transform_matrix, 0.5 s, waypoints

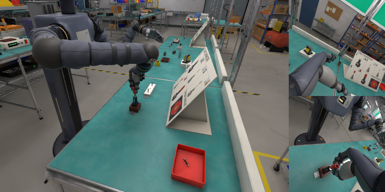R 475 -213 919, 0 0 -100, -59 81 0, 13, tips 15 33 124, 24 60 126, 6 61 125, -10 43 56, -22 42 51. L 473 307 1046, 40 -83 -40, -91 -42 -2, 96, tips 15 12 123, 21 -106 124, 4 -106 125, -13 -107 122, -28 -104 102. Base. Camera 654 -863 1284, -17 84 -51, 98 22 3
right matrix: -0.809 -0.588 0.003 0.475 -0.588 0.809 -0.003 -0.213 -0.001 -0.004 -1.000 0.919; gripper: 0.013; thumb: 0.015 0.033 0.124; index: 0.024 0.060 0.126; middle: 0.006 0.061 0.125; ring: -0.010 0.043 0.056; little: -0.022 0.042 0.051
left matrix: 0.147 -0.907 0.396 0.473 -0.368 -0.421 -0.829 0.307 0.918 -0.024 -0.396 1.046; gripper: 0.096; thumb: 0.015 0.012 0.123; index: 0.021 -0.106 0.124; middle: 0.004 -0.106 0.125; ring: -0.013 -0.107 0.122; little: -0.028 -0.104 0.102
base: 0.000 0.000 0.000

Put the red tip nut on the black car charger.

right matrix: -0.809 -0.588 0.003 0.475 -0.588 0.809 -0.003 -0.212 -0.001 -0.005 -1.000 0.901; gripper: 0.000; thumb: 0.016 0.045 0.121; index: 0.023 0.054 0.124; middle: 0.006 0.056 0.124; ring: -0.011 0.043 0.055; little: -0.021 0.042 0.051
left matrix: 0.146 -0.907 0.396 0.473 -0.368 -0.421 -0.829 0.307 0.918 -0.024 -0.395 1.046
